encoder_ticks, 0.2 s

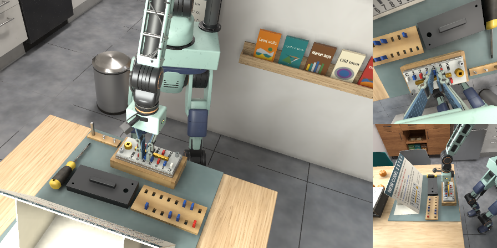R joints 4 36 -5 116 6 29 6, 460 -67 87, 0 -1 -100, -34 -94 1, 10. Torso joints 361. Base. Camera 1155 -16 864, -73 6 -68, 0 100 9
2095,2456,1988,3364,2114,2373,2121,10,361,0,0,2048

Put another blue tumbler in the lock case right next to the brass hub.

2093,2435,1984,3366,2111,2393,2124,10,361,0,0,2048
